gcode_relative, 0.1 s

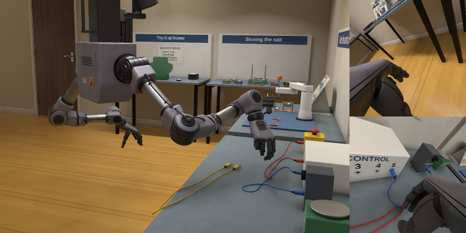R 404 -612 867, 9 8 -99, -25 -96 -10, 24, tips 15 27 124, 22 66 125, 5 66 125, -11 40 66, -27 38 59. L 298 334 688, 0 0 -100, -100 1 0, 96, tips 15 12 123, 26 -105 124, 5 -106 125, -16 -106 122, -40 -102 103. Base. Camera -666 -1586 1301, 54 82 -20, 84 -55 2

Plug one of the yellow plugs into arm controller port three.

T1 G91 G1 X-3.6 Y22.4 Z-0.5 A-1.4 B0.2 C5.3 S24.0
